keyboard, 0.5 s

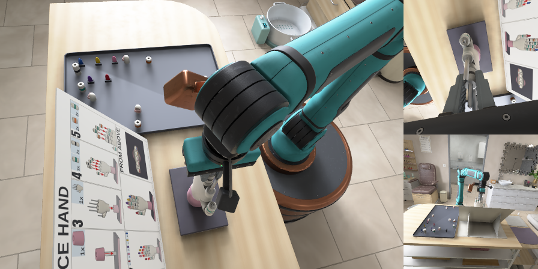R 77 476 172, 0 100 0, -97 0 -23, 16. Camera 692, 11 88 47, 99 -12 0

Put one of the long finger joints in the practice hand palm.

> r1 z19
